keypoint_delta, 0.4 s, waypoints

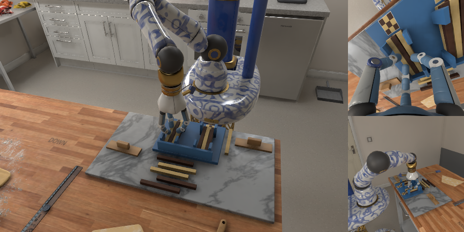R -19 561 631, 0 100 -1, 22 -1 -98, 22, tips 0 -20 147, 17 10 146, -15 8 146. Base. Camera 625, -2 63 78, 100 3 0

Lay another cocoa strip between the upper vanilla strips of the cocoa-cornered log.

R500488498498501508501500493t500499500i501501500m493507502 B500500500
